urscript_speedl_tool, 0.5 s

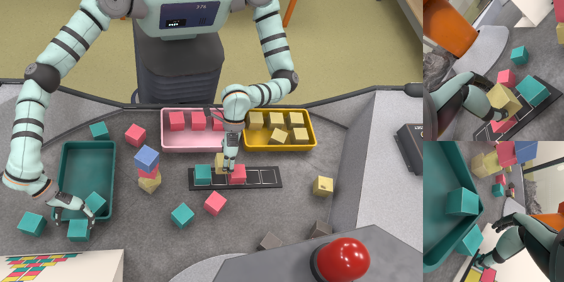R -254 941 301, 2 89 -46, 100 -1 3, 68, tips 13 -1 105, 18 79 106, 3 79 105. L 160 911 509, 0 100 0, -10 0 100, 45, tips 13 -12 105, 18 -68 106, 4 -69 105. Base. Camera 1031, 11 84 53, 99 -13 0

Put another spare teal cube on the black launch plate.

speedl(in_tool([0.007, -0.004, 0.013, -0.01, -0.01, -0.03]), a=5) # right
rq_move(41) # right
set_thumb([0.000, 0.000, 0.000]) # right
set_index([0.000, 0.000, 0.000]) # right
set_middle([0.000, 0.000, 0.000]) # right
speedl(in_tool([0.008, -0.008, 0.003, 0.00, 0.00, 0.00]), a=5) # left
rq_move(162) # left
set_thumb([0.001, 0.003, 0.000]) # left
set_index([-0.001, -0.003, 0.000]) # left
set_middle([0.000, 0.000, 0.000]) # left
set_base([0.000, 0.000, 0.000])
